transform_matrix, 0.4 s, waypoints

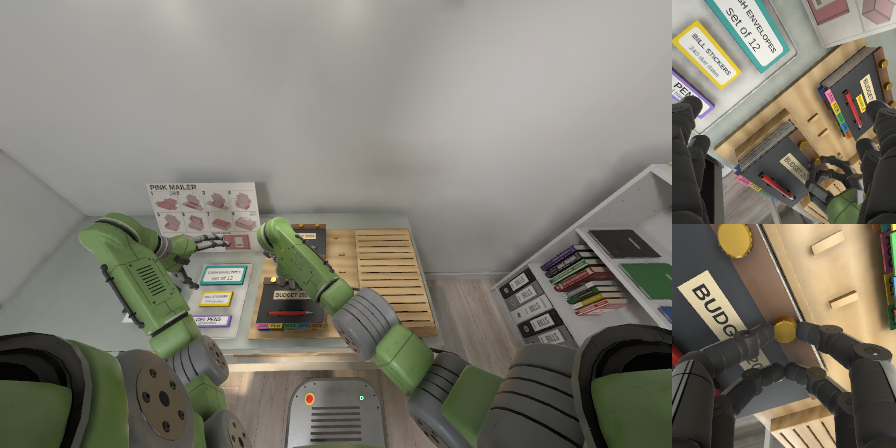R 450 128 119, -4 -10 -99, 91 -41 0, 15, tips 18 -14 146, 18 17 146, -18 7 143, -18 -7 143. L 455 384 244, 30 -21 -93, 75 -54 37, 126, tips 18 74 147, 18 -74 147, -18 -74 147, -18 74 147. Base. Camera 110 1 839, 63 -1 -77, -1 -100 0
right matrix: 0.404 0.914 -0.041 0.450 0.909 -0.406 -0.097 0.128 -0.105 0.002 -0.994 0.119; gripper: 0.015; thumb: 0.018 -0.014 0.146; index: 0.018 0.017 0.146; middle: -0.018 0.007 0.143; ring: -0.018 -0.007 0.143
left matrix: 0.584 0.753 0.302 0.455 0.812 -0.543 -0.214 0.384 0.003 0.371 -0.929 0.244; gripper: 0.126; thumb: 0.018 0.074 0.147; index: 0.018 -0.074 0.147; middle: -0.018 -0.074 0.147; ring: -0.018 0.074 0.147
base: 0.000 0.000 0.000

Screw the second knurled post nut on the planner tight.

right matrix: 0.952 0.288 -0.100 0.441 0.286 -0.958 -0.027 0.139 -0.104 -0.003 -0.995 0.119; gripper: 0.000; thumb: 0.018 -0.008 0.143; index: 0.018 0.004 0.141; middle: -0.018 0.002 0.141; ring: -0.018 -0.004 0.141
left matrix: 0.584 0.753 0.302 0.455 0.812 -0.544 -0.214 0.384 0.003 0.370 -0.929 0.244
